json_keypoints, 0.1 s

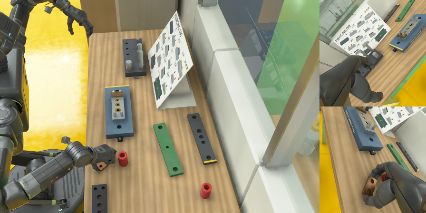R 368 -350 14, 0 0 -100, 83 56 0, 52, tips 15 13 124, 24 79 125, 7 79 125, -10 40 64, -21 39 58. L 372 273 221, 0 0 -100, -90 43 0, 68, tips 15 -5 124, 23 -88 125, 6 -89 125, -10 -40 66, -21 -39 59. Base. Camera 384 -1108 1163, 19 65 -74, 97 -26 1
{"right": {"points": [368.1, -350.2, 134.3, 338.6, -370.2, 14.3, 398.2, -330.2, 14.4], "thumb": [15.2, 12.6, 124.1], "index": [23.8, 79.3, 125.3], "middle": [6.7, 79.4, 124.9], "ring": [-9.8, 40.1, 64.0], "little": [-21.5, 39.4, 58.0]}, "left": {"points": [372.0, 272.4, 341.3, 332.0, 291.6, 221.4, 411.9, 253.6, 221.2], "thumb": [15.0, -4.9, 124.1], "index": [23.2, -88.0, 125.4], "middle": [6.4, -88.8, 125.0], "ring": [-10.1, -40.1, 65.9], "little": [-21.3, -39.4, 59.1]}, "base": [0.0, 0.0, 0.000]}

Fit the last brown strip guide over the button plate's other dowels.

{"right": {"points": [368.3, -350.3, 134.0, 345.2, -365.9, 13.9, 391.8, -334.6, 14.0], "thumb": [16.2, 34.6, 121.2], "index": [22.8, 67.3, 124.3], "middle": [5.7, 69.4, 122.9], "ring": [-9.9, 40.1, 61.0], "little": [-20.5, 40.4, 55.0]}, "left": {"points": [372.2, 272.3, 341.3, 331.9, 291.6, 221.4, 412.2, 253.4, 221.2], "thumb": [15.0, -4.8, 124.2], "index": [23.1, -88.1, 125.4], "ring": [-10.1, -40.0, 65.9], "little": [-21.6, -39.5, 58.2]}}
